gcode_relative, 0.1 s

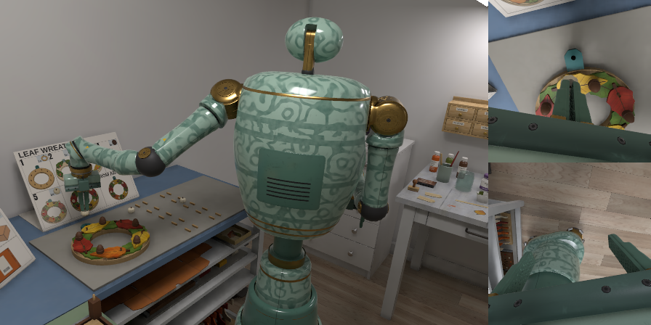R 361 -196 789, 0 0 -100, 0 -100 0, 110. L -99 704 909, 0 0 -100, 68 -73 0, 4. Base. Camera -1131 -106 1530, 92 22 -33, 25 -97 6

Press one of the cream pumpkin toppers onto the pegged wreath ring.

T2 G91 G1 X-5.0 Y-3.3 Z-7.8 A0.0 B0.0 C0.0 S1.0
